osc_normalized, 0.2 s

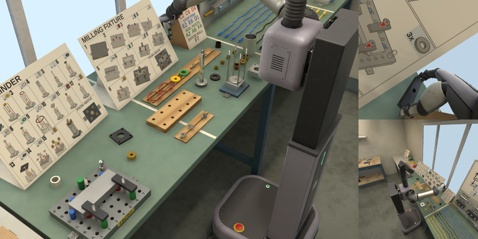R 671 -122 910, 1 -8 -100, 100 10 0, 74, tips 13 -2 104, 20 84 105, 6 84 105, -9 36 47. Base. Camera -346 1196 1819, 44 -62 -65, -82 -57 -1

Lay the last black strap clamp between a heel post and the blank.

[0.000, 0.000, 0.133, 0.054, 0.002, -0.001, -0.47, 0.000, 0.000, 0.000, 0.000, 0.000, 0.000, 0.000, 0.000, 0.000, 0.000, 0.000, 0.000, 0.000, 0.000, 0.000]
